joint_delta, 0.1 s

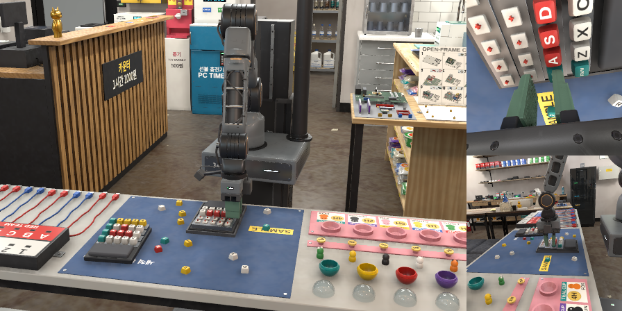R joints -11 33 127 0 20 95, 404 66 45, 0 0 -100, -100 -9 0, 21. Torso joints 462. Base. Camera 1699 434 651, -91 -26 -31, -28 96 0

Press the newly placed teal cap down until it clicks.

R501526493503480496499 T499 B500500500
